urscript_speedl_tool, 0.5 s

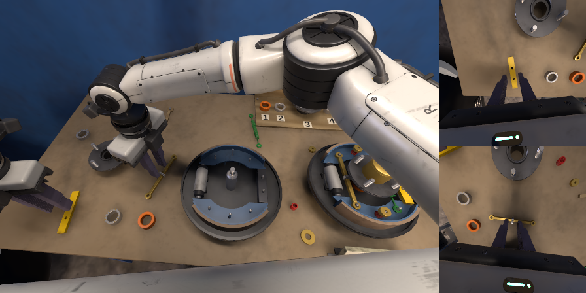R -169 457 257, 0 100 0, 38 0 92, 25. L -393 457 153, 0 100 0, 100 0 9, 32. Base. Head -4 54. Camera 506, 0 81 58, 100 0 0

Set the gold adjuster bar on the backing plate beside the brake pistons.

speedl(in_tool([-0.001, -0.001, 0.044, 0.00, 0.00, 0.00]), a=5) # right
rq_move(206) # right
speedl(in_tool([0.000, 0.000, 0.000, 0.00, 0.00, 0.00]), a=5) # left
rq_move(191) # left
set_base([0.000, 0.000, 0.000])
set_head([0.00, 0.00])
